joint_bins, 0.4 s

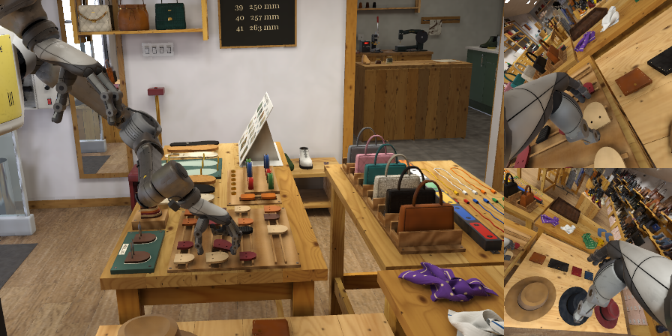R joints 59 69 -25 123 -111 99 -124, 528 -240 1338, 0 0 -100, 100 0 0, 104, tips 9 -10 133, 25 112 135, 7 113 135, -11 113 131. L joints 41 28 -71 87 10 -77 95, 654 115 904, 0 0 -100, -94 -34 0, 71, tips 11 -7 134, 26 -95 136, 7 -94 135, -11 -43 71. Torso joints 932. Base. Camera 1045 -1108 1521, -22 93 -29, 97 22 -3

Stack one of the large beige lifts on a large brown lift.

128 128 128 128 128 128 128 255 128 128 128 128 128 128 128 128 128 128 128 128 125 124 127 119 125 134 130 150 129 124 128 128 131 128 128 134 128 128 128 128 128 128 128 128
